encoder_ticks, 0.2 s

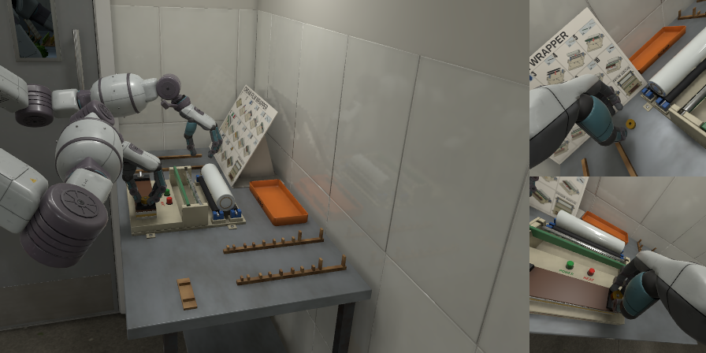R joints 70 19 -80 115 18 -106 94, 572 95 893, 1 1 -100, 97 -24 1, 14, tips 18 39 152, 34 73 154, 8 75 154. L joints 48 44 -20 84 52 -65 -5, 790 439 888, -1 0 -100, -97 25 0, 39, tips 21 -28 153, 34 -88 154, 9 -88 154. Torso joints 518. Base. Camera 523 -1140 1476, 28 88 -39, 96 -28 5
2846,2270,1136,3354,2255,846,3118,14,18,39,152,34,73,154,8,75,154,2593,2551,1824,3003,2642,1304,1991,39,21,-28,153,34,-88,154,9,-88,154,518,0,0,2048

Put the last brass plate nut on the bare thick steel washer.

2846,2270,1137,3353,2257,844,3118,0,31,66,142,31,59,149,8,59,147,2593,2551,1824,3004,2641,1304,1992,40,22,-28,153,34,-88,154,9,-88,154,518,0,0,2048
